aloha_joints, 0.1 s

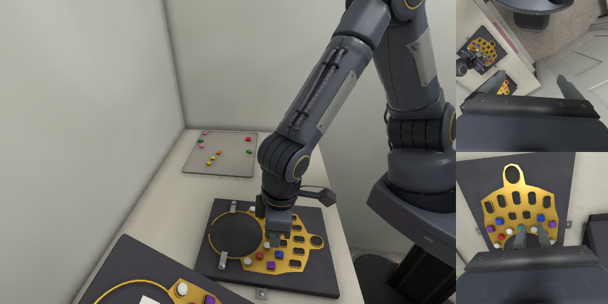R joints 0 31 -16 102 -16 45 48, 456 -306 63, 0 0 -100, 76 66 0, 22. L joints -42 24 5 55 -17 115 42, 376 32 467, 0 0 -100, 0 100 0, 110. Torso joints 505. Base. Camera 722 -117 518, -50 -65 -57, -77 64 -5
[-0.737, 0.423, 0.089, 0.955, -0.301, 2.010, 0.727, 1.00, -0.006, 0.543, -0.274, 1.775, -0.286, 0.781, 0.829, 0.20, 0.505, 0.000, 0.000, 0.000]

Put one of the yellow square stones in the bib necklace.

[-0.737, 0.423, 0.089, 0.954, -0.302, 2.011, 0.727, 1.00, 0.092, 0.489, -0.282, 1.765, -0.276, 0.806, 0.712, 0.20, 0.505, 0.000, 0.000, 0.000]
